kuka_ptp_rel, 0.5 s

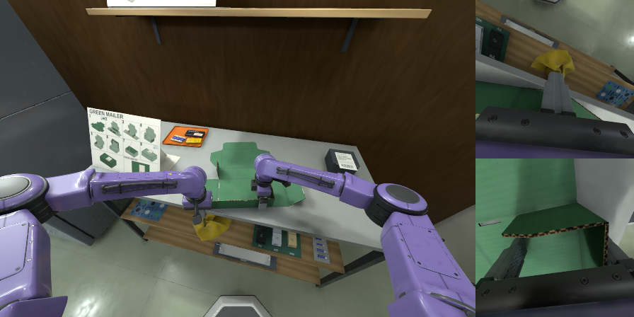R joints 81 32 86 92 -69 -98 0, 513 -98 14, 2 0 -100, -100 -2 -2, 93. L joints 100 44 67 116 -66 -86 97, 429 139 35, 0 0 -100, -3 100 0, 0. Torso joints 753. Base. Head 0 44. Camera 129 0 623, 72 0 -69, 0 -100 0

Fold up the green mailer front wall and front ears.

R: PTP_REL {A1 0.19, A2 0.06, A3 0.05, A4 0.09, A5 0.25, A6 -0.19, A7 0.08}
R: GRIP(94.0)
L: PTP_REL {A1 -1.55, A2 -3.59, A3 0.62, A4 -9.64, A5 1.96, A6 0.66, A7 -6.46}
SET_torso({t1 -1.9})
